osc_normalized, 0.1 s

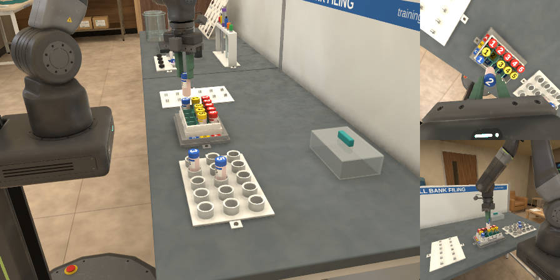R 393 175 182, 0 -1 -100, 71 -70 1, 26. Base. Camera 289 -889 502, 14 88 -46, 98 -18 -3

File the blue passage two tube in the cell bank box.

[-0.001, 0.015, -0.045, 0.000, 0.000, 0.000, 0.61, 0.000, 0.000, 0.000]
